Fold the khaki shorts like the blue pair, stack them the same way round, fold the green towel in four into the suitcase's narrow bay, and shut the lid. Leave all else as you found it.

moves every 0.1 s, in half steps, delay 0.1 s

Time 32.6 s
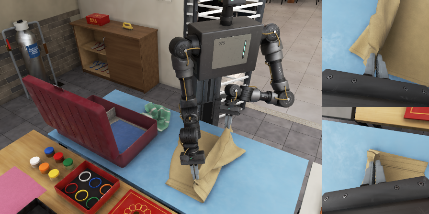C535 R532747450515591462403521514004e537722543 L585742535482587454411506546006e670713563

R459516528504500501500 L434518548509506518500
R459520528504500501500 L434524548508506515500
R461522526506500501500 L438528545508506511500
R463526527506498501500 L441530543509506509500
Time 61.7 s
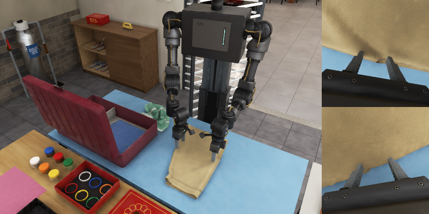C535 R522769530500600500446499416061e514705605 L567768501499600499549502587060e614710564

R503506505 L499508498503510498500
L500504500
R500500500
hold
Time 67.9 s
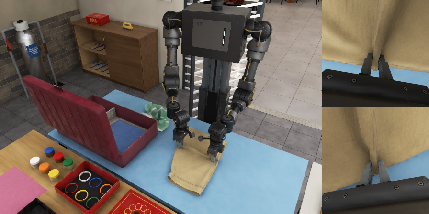C535 R522774531500600499445499416013e512705604 L566774501499600500554501584013e614709562

R500506503
hold
R500508503502500499494 L501508502502500499494
hold
hold
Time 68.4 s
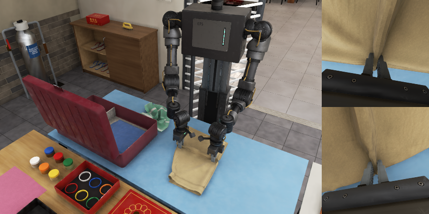C535 R522774531500600499445500416012e512705604 L566774501499600500554500584011e614709562

L502506499
R500506503500500500494 L502508499499500498495
hold
hold
R500508500 L501506502
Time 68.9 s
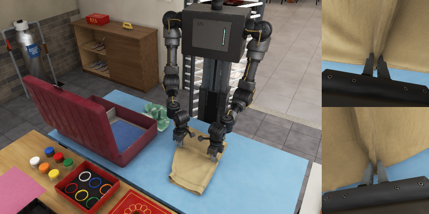C535 R522774531500600499445499416011e512705605 L566774501500600499554501584010e614709562

hold
hold
hold
R497492500 L500492497500500500500
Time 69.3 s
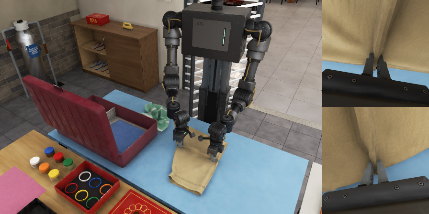C535 R522774531500600499445499416011e512705604 L566773501500600499554501584010e614709562

R495474496498500504500 L498476494498500504500
R492452489491500509500 L494456487492502506500
R489436484485500510495 L489440484485502510500
R483430480479500512500 L484432477479500512500
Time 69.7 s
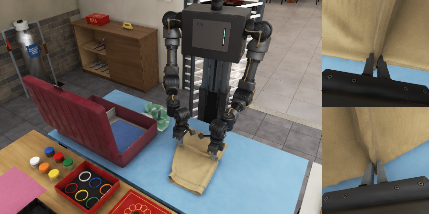C535 R521766528496600494445492417008e512706606 L565766499496600494555507583010e615710564

R480430475479500515500 L480430472479500515500
R478432469477500516500 L478432469479500515500
R477434467479500515500 L478434469479500515500
R478434469479500512500 L478434469478500513500
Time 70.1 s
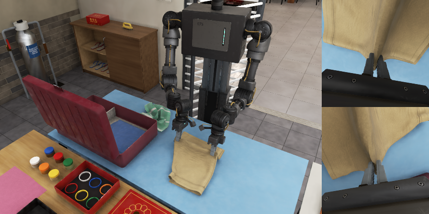C535 R516751523485596478447474419008e506706608 L561752493486597479553525581009e616711565

R478432469479500512500 L478432469478500513500
R478430469480500514500 L477430467480500514500
R477434470480500514500 L478432469480500514500
R478434469480500514500 L477432467480500514500
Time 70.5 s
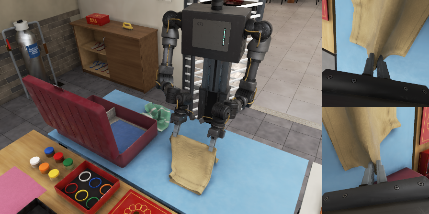C535 R512737516476591465451458424008e499704605 L557737487477591465550542576009e616710563

R478434469482500513500 L478434469479500512500
R479430471481500511500 L478432469481500511500
R479430471482500510500 L479432471482500513500
R479430471484500511500 L479430471484500511500
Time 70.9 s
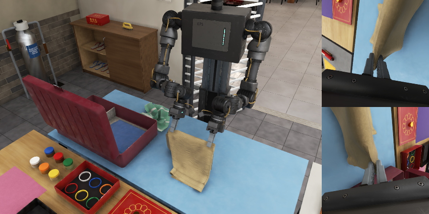C535 R508724510469583453454444431008e491699601 L552724480469583454546555570009e617709558

R479430471485500510500 L479428471484500511500
R479430473485500510500 L480430472484500509500
R482430474484500509500 L480430472485500510500
R482428474484500511500 L484430474485500510500
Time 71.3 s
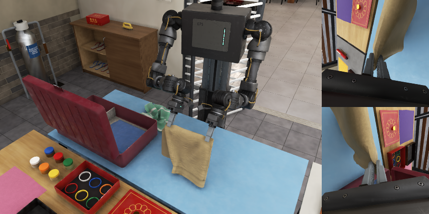C535 R503709504464575445459434437007e486694595 L548710475464575445541566563009e615706553

R484428477485500510500 L484428477484500511500
R485428481485500510500 L486426480482500510500
R489426484484500509500 L487426482482500510500
R489424484484500511500 L489424484484500511500
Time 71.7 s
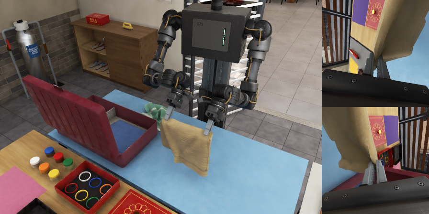C535 R500695500459566437464425445007e481688590 L545695470459566437536575555009e614703547

R490424485484500511500 L490424485485500510500
R491430487485500510500 L491430487485500510500
R493440490487500506500 L493440490487500509500
R495454493492500506500 L497454495490500507500
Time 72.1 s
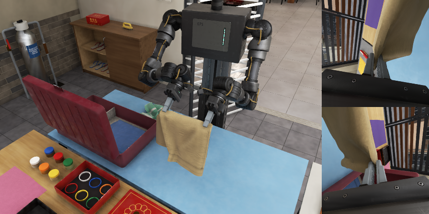C535 R499681497455557431469418453007e477681586 L543681467454557431531582548009e613701542

R498466497493500505500 L498466497492500503500
R500482500 L499482498
L502492499498500501500
hold
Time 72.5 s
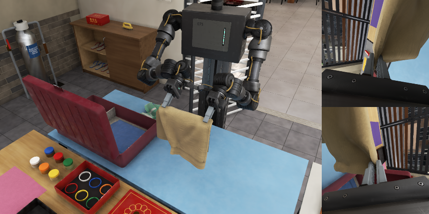C535 R498676497454554430471416455007e476680584 L543676467454554430530584545009e613700541

hold
hold
hold
hold
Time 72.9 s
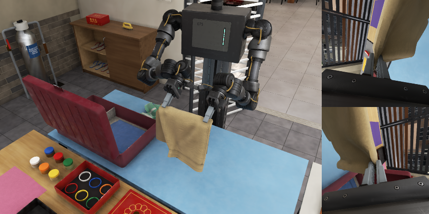C535 R498676497454554430471416455007e476680584 L543676467453554430529584545009e612700541

hold
hold
hold
hold
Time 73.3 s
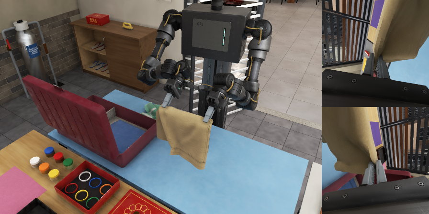C535 R498676497454554430471416455007e476680584 L543676467453554430529584545009e612700541

hold
hold
hold
hold
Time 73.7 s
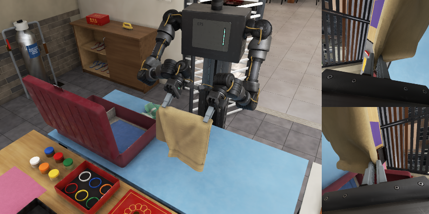C535 R498676497454554430471416455007e476680584 L543677467453554430529584545009e612700541

hold
hold
hold
hold
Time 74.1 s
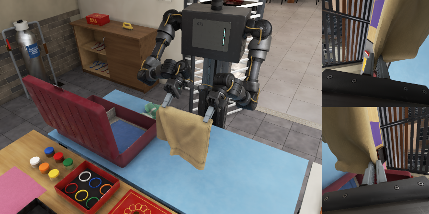C535 R498676497454554430471416455007e476680584 L543677467453554430529584545009e612700541

hold
hold
hold
hold
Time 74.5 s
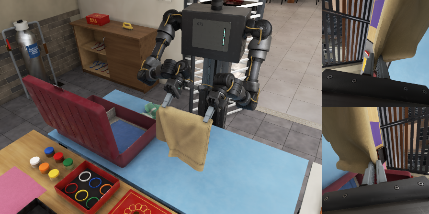C535 R498676497454554430471416455007e476680584 L543677467453554430529584545009e612700541

hold
hold
hold
hold
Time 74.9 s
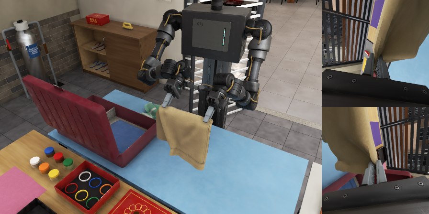C535 R498676497454554430471416455007e476680584 L543677467453554430529584545009e612700541

hold
hold
hold
hold
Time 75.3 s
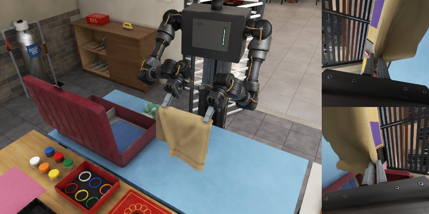C535 R498676497454554430471416455007e476680584 L543677467453554430529584545009e612700541

hold
hold
hold
hold
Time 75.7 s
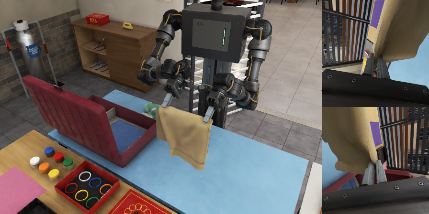C535 R498676497454554430471416455007e476680584 L543677467453554430529584545009e612700541

hold
hold
hold
B500500499
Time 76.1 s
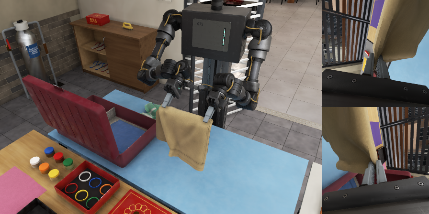C535 R498676497454554430471416455007e476680584 L543677467453554430529584545009e612700541

B501500491
B504500477
R497500502 L496500501 B507500461
R491500502 L491500502 B509500448
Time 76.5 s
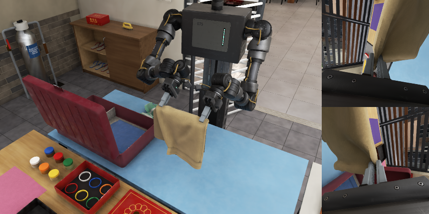C535 R490676501449554433469416457007e473680590 L533676468449554433532584543009e606700538

B510499438
B511499430
R500498506 B511499427
L502496504 B512499427
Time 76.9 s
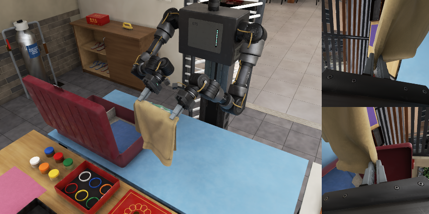C535 R462677518437554444460416464007e464680609 L497677478437554444540584536009e585699531

L500498503 B512499431
B510499438
L501500498 B508499448
R503498499 B506500461
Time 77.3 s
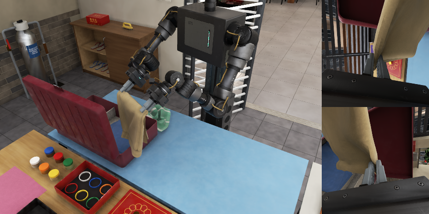C535 R440677539428554456454416472007e459680627 L467677493428554457546584528009e563699528

L507496499 B504500476
R506496497
R507498495 L506498496
hold
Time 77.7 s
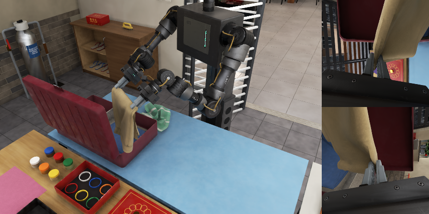C535 R436676544426554460453416474007e458680631 L461677497426554460547584526009e558700528

hold
hold
hold
hold
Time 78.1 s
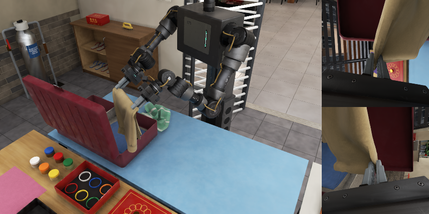C535 R437677543426554460453416474007e458679631 L462677496426554460547584526009e558700529

hold
hold
hold
hold
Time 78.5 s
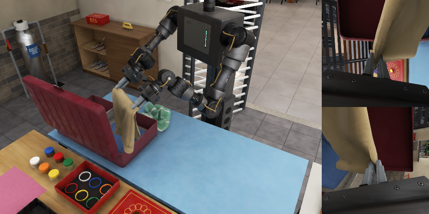C535 R437676543426554460453416474007e458679631 L462677496426554460547584526009e558700529

hold
hold
hold
hold
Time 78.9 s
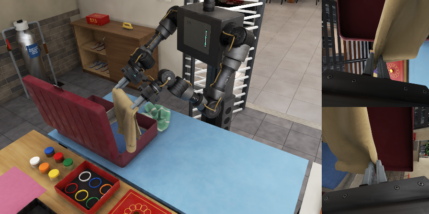C535 R437677543426554460453416474007e458680631 L462677496426554460547584526009e558700529

hold
hold
hold
hold
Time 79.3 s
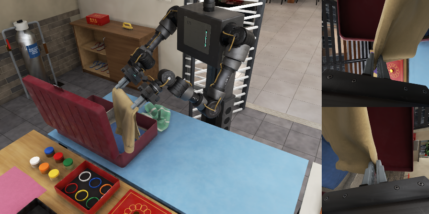C535 R437677543426554460453416474007e458680631 L462677496426554460547584526009e558700529

hold
hold
hold
hold
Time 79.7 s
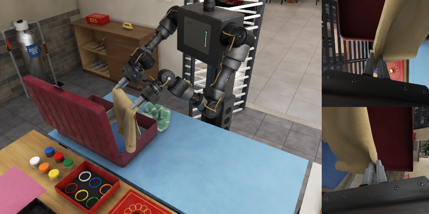C535 R437677543426554460453416474007e458680631 L462677496426554460547584526009e558700529

hold
hold
hold
hold
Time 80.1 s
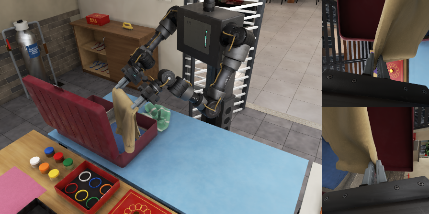C535 R437677543426554460453416474007e458680631 L462677496426554460547584526009e558700529

hold
hold
hold
hold
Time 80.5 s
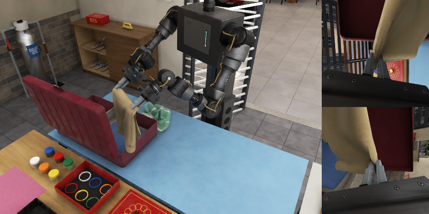C535 R437677543426554460453416474007e458680631 L462677496426554460547584526009e558700529

hold
hold
hold
hold
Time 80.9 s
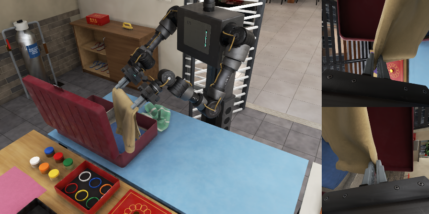C535 R437677543426554460453416474007e458680631 L462677496426554460547584526009e558700529

R489498503500498500500 L495496506499498502500
R477498506499494502500 L487496512499494502500
R462500508497490501500 L480498517497488501500
R453500508497486501500 L475500523498486499500
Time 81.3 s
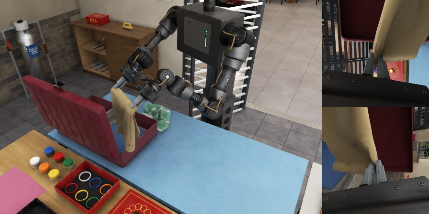C535 R433676544427553456455415472007e457680634 L459676498427553456545585528009e560695517

R445500510499484502500 L472500524500486500500
R447500511499484502500 L470500528501486503500
R449498512497486501500 L472498528499486502500
R450498510497486501500 L473498527497486501500
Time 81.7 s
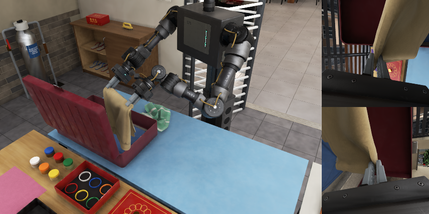C535 R420677546433552447459415468007e455681642 L453676504433552448541585532009e555680502

R449498508497486501500 L473498527500486500500
R449500508499484502500 L471498526499484502500
R444500509500484500500 L468500531500484500500
R443500511500484500500 L465500534498484499500
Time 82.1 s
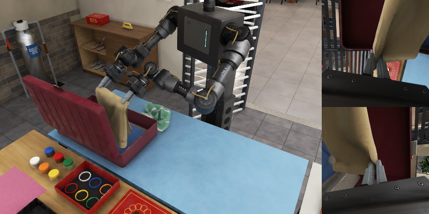C535 R411677547438552441463414464007e453681646 L447677509438551441537586536009e545670502

R439502514498484499500 L463502537500484500500
R440504512499484502500 L463504537500484500500
R444506508500484500500 L468506533500484500500
R456508502500484500500 L476506526500484500500
